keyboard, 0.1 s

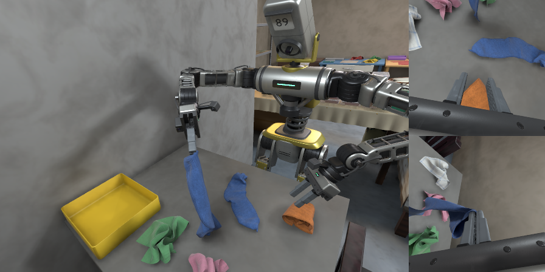R -56 282 474, 7 47 -88, -2 -88 -47, 2. L 264 510 492, -64 77 5, 6 -1 100, 36. Base. Camera 637, -4 45 89, 100 8 0

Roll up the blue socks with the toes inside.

R> d1 f1 w9 z2
